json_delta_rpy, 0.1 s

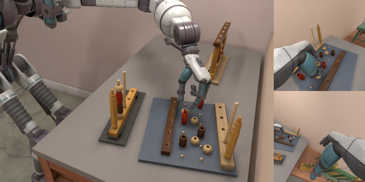R 643 -391 512, 0 0 -100, 100 0 0, 119, tips 21 -14 152, 30 130 154, 6 130 155. L 852 28 100, -13 -35 -93, -94 35 0, 19, tips 21 -31 153, 23 -85 155, 9 -55 93. Base. Camera 1012 -674 627, -38 73 -57, 89 46 0

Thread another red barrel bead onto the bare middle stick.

{"left": {"position": {"x": 2.3, "y": -2.8, "z": -6.2}}}
